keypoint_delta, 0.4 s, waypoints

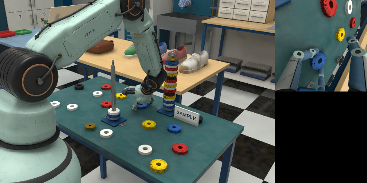R 1 589 1172, -32 75 58, 33 -49 81, 94, tips 0 -15 147, 71 41 147, -58 35 146. Base. Camera 612, 1 41 91, 100 -2 0

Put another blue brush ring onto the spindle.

R500501501503495508496505491t500500500i500500500m514489501 B500500500
